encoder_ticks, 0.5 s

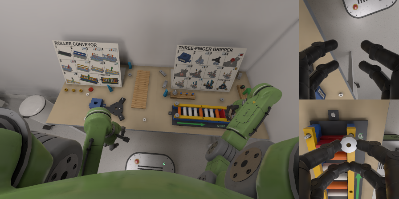R joints 38 -19 65 60 132 132 -87, 394 -437 104, 1 0 -100, -100 -2 -1, 17, tips 19 -17 146, 18 17 146, -18 6 143, -18 -5 142. L joints -7 -64 50 127 60 -148 47, 215 179 150, 0 0 -100, -94 35 0, 33, tips 19 24 147, 18 -25 146, -18 -24 146, -18 24 147. Torso joints 755. Base. Camera 94 5 803, 47 4 -88, 8 -100 0
2475,1828,2786,2725,3548,3553,1055,17,19,-17,146,18,17,146,-18,6,143,-18,-5,142,1963,1314,2613,3498,2731,368,2582,33,19,24,147,18,-25,146,-18,-24,146,-18,24,147,755,0,0,2048

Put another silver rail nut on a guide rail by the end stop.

2476,1826,2781,2727,3545,3551,1067,2,19,-2,140,18,-6,137,-18,-6,137,-18,5,137,1961,1312,2616,3500,2732,366,2585,34,19,24,147,18,-25,146,-18,-24,146,-18,24,147,755,0,0,2048
